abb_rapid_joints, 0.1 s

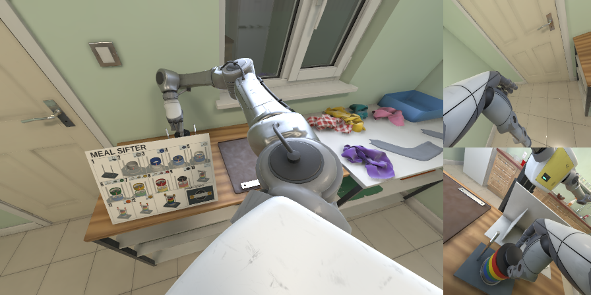R joints 76 64 -88 58 -50 102 44, 597 -376 178, -1 0 -100, -79 61 1, 28, tips 13 18 134, 16 77 136, 7 49 67, -11 46 60. L joints 14 81 20 132 80 -94 42, 490 449 372, 0 0 -100, -100 0 0, 104, tips 9 10 133, 25 -112 135, 6 -113 135, -11 -113 131. Torso joints 705. Base. Head -51 45. Camera 106 -63 626, 44 -55 -71, -78 -62 0
T_ROB_R: MoveAbsJ [75.7,63.7,-88.4,57.9,-50.4,101.6,43.9], vmax, fine, tool0;
T_ROB_R: g_MoveTo 28.1;
T_ROB_R: Set_thumb [13.3,18.5,134.0];
T_ROB_R: Set_index [16.2,77.0,135.6];
T_ROB_R: Set_middle [7.1,48.6,67.4];
T_ROB_R: Set_ring [-10.8,46.3,60.1];
T_ROB_L: MoveAbsJ [14.1,81.1,20.3,132.3,80.0,-94.2,42.3], vmax, fine, tool0;
T_ROB_L: g_MoveTo 103.7;
T_ROB_L: Set_thumb [8.8,9.9,133.1];
T_ROB_L: Set_index [24.9,-112.5,134.8];
T_ROB_L: Set_middle [6.5,-112.6,135.3];
T_ROB_L: Set_ring [-11.4,-113.3,131.3];
Set_torso [704.7];
Set_base [0.0,0.0,0.0];
Set_head [-51.5,45.1];

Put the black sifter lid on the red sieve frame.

T_ROB_R: MoveAbsJ [75.3,63.5,-88.4,57.9,-50.5,101.1,43.7], vmax, fine, tool0;
T_ROB_R: g_MoveTo 13.1;
T_ROB_R: Set_thumb [10.3,33.6,131.0];
T_ROB_R: Set_index [18.6,61.9,132.4];
T_ROB_R: Set_middle [7.2,47.8,68.0];
T_ROB_R: Set_ring [-10.8,45.5,60.8];
Set_base [0.0,0.1,0.0];
Set_head [-51.3,45.0];
